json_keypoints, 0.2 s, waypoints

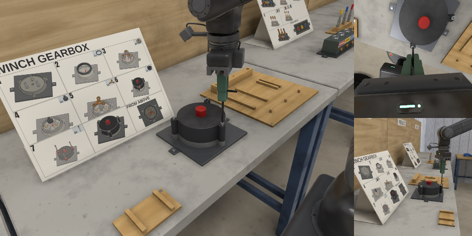R 402 -15 153, -3 0 -100, 37 -93 -1, 4. Camera 85 465 464, 59 -59 -55, -73 -68 -6
{"arm": {"points": [404.9, -14.2, 272.7, 397.0, -3.3, 152.8, 406.0, -26.1, 152.6]}}

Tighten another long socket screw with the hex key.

{"arm": {"points": [402.8, -12.7, 275.4, 394.8, -6.2, 155.5, 405.9, -22.8, 155.5]}}
